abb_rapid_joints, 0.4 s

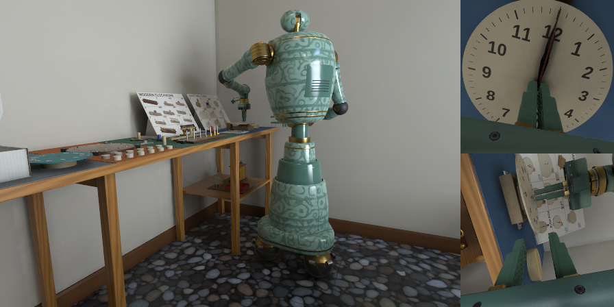R joints -13 12 -15 102 113 -36 -1, 394 -69 875, 68 74 -6, 5 4 100, 30. L joints 76 21 -93 77 102 -92 -58, 507 102 877, 0 0 -100, 59 -81 -1, 4. Torso joints 378. Base. Camera -1364 1101 983, 89 -42 -17, -43 -90 -2
T_ROB_R: MoveAbsJ [-13.0,12.1,-14.6,102.3,113.5,-35.9,-1.1], vmax, fine, tool0;
T_ROB_R: g_MoveTo 30.4;
T_ROB_L: MoveAbsJ [76.2,20.7,-92.8,77.1,102.1,-92.4,-57.6], vmax, fine, tool0;
T_ROB_L: g_MoveTo 3.6;
Set_torso [377.7];
Set_base [0.0,0.0,0.0];

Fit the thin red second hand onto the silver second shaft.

T_ROB_L: MoveAbsJ [76.0,20.5,-92.7,76.6,102.0,-92.3,-58.0], vmax, fine, tool0;
T_ROB_L: g_MoveTo 19.6;
